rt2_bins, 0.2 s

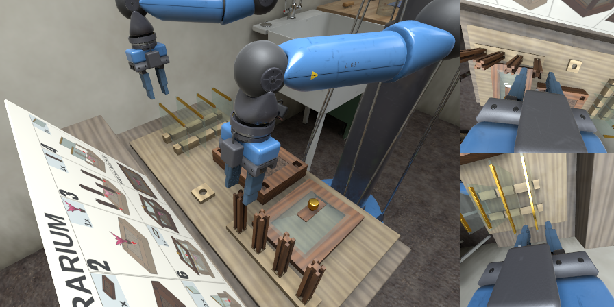R 529 -401 178, 1 15 -99, 100 -5 0, 33. L 588 15 165, 15 0 -99, -4 -100 0, 42. Base. Camera 809 249 540, -48 -57 -67, -76 65 -2

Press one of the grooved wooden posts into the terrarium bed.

0 128 128 128 128 128 128 166 128 128 112 128 128 128 142 128 128 128
